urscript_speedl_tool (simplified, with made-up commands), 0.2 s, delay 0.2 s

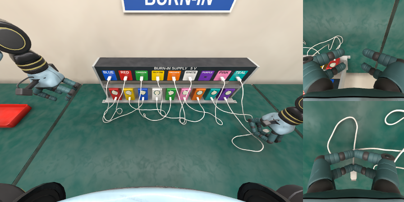R 488 464 188, -12 99 -2, -18 0 98, 0, tips 19 -4 108, 19 6 110, -19 5 109, -19 -5 109. L -345 306 272, 0 100 0, -100 0 -1, 34, tips 19 25 110, 19 -25 109, -19 -25 109, -19 25 110. Base. Head 0 50. Camera 518, 0 77 64, 100 0 0

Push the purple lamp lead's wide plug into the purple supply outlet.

right: speedl(in_tool([0.106, 0.132, -0.097, 0.13, 0.02, -0.93]), a=5)
right: rq_move(255)
right: set_thumb([0.000, 0.000, -0.006])
right: set_index([0.000, -0.005, -0.005])
right: set_middle([0.000, 0.000, -0.005])
right: set_ring([0.000, 0.005, -0.005])
left: speedl(in_tool([0.000, 0.000, 0.000, 0.00, 0.00, 0.00]), a=5)
left: rq_move(178)
left: set_thumb([0.000, 0.000, 0.000])
left: set_index([0.000, 0.000, 0.000])
left: set_middle([0.000, 0.000, 0.000])
left: set_ring([0.000, 0.000, 0.000])
set_base([0.000, 0.000, 0.00])
set_head([0.00, 0.00])
